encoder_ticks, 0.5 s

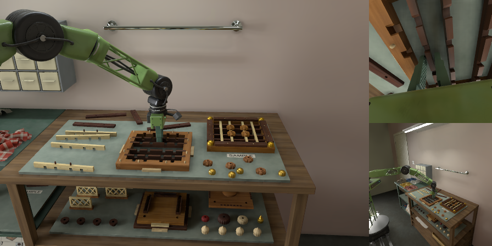R joints 8 78 48 0 54 46, 1137 -143 16, 0 -1 -100, -81 -59 0, 19. Torso joints 816. Base. Camera 352 -943 625, 69 59 -42, 64 -76 -1
2133,2939,2590,2043,2659,2576,19,816,0,0,2048

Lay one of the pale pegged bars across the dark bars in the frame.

2130,2886,2675,2043,2627,2580,19,816,0,0,2048
